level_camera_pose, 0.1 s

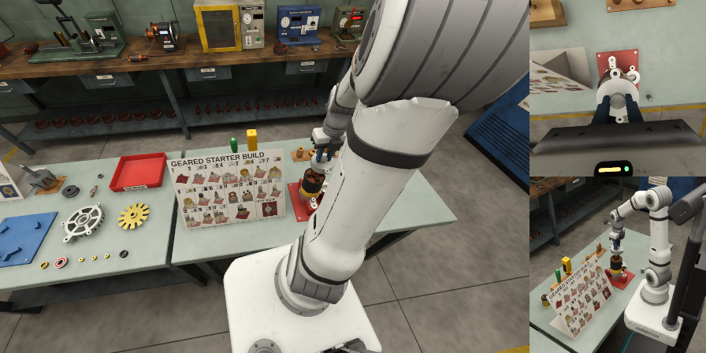R 206 506 463, 0 100 1, 99 0 15, 27. Base. Head -15 53. Camera 782, 0 80 60, 100 0 0
R551627366500600501599500515027 B500500500 E500500

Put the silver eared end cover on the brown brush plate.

R548629364500600500599500515000
